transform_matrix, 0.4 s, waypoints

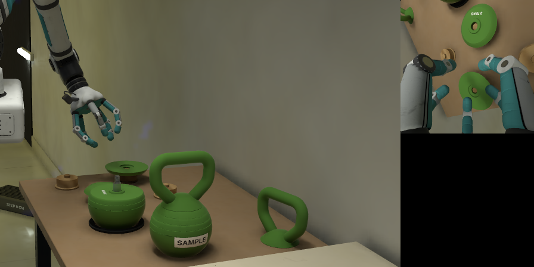R 388 433 148, 39 -46 -80, 2 87 -49, 68, tips 0 -42 146, 40 -13 147, 25 34 147, -24 34 147, -40 -13 146. Base. Camera 148 -1409 605, 27 94 -23, 96 -27 4
matrix: -0.920 0.022 0.391 0.388 -0.175 0.870 -0.461 0.433 -0.350 -0.493 -0.796 0.148; gripper: 0.068; thumb: 0.000 -0.042 0.146; index: 0.040 -0.013 0.147; middle: 0.025 0.034 0.147; ring: -0.024 0.034 0.147; little: -0.040 -0.013 0.146
base: 0.000 0.000 0.000

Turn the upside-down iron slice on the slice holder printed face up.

matrix: -0.741 -0.368 0.562 0.389 -0.647 0.617 -0.448 0.477 -0.182 -0.695 -0.695 0.123; thumb: 0.000 -0.042 0.147; little: -0.040 -0.013 0.147
